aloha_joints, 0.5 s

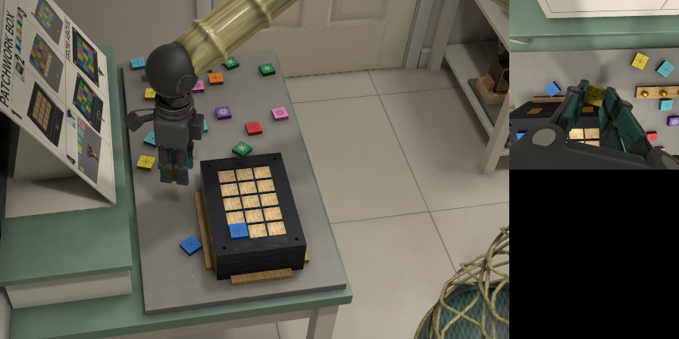R joints 125 -3 42 69 -36 -67 43, 858 126 923, 1 0 -100, 1 -100 0, 30. Torso joints 487. Camera 612 1012 1916, 8 -67 -74, -99 -15 3
[2.176, -0.044, 0.738, 1.199, -0.629, -1.178, 0.758, 0.27, 0.487]

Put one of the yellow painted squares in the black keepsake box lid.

[2.276, -0.053, 0.834, 1.420, -0.646, -1.121, 0.677, 0.23, 0.487]
